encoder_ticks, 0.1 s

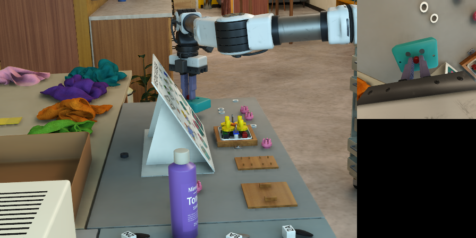R joints 23 85 89 70 96 89 50, 580 -532 69, 0 0 -100, -62 79 -1, 15. Torso joints 577. Base. Camera 1008 1079 497, -23 -93 -29, -97 25 -4
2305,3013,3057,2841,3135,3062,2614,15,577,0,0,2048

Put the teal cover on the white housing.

2195,3018,3043,3050,3125,3096,2661,8,575,0,0,2048
